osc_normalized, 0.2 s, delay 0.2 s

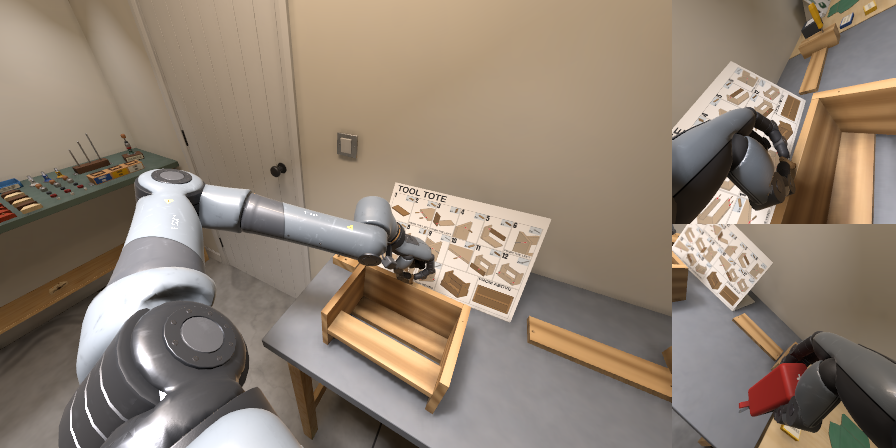R 500 -384 314, 0 0 -100, 92 39 0, 35, tips 7 20 122, 26 71 124, 6 71 124, -14 43 56. L 557 224 164, 6 -1 -100, -83 56 -6, 0, tips 18 -35 107, 25 -54 109, 6 -45 64, -14 -43 56. Base. Head 44 36. Camera 114 60 645, 58 56 -59, 69 -72 0

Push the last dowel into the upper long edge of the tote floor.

[0.000, 0.000, 0.000, 0.000, 0.000, 0.000, 0.58, 0.000, 0.000, 0.000, 0.000, 0.000, 0.000, 0.000, 0.000, 0.000, 0.000, 0.000, 0.000, 0.001, 0.003, -0.018, 0.000, 0.000, 0.000, 1.00, 0.000, 0.000, 0.000, 0.000, 0.000, 0.000, 0.000, 0.000, 0.000, 0.000, 0.000, 0.000, 0.000, 0.000, 0.000, 0.000, 0.000]
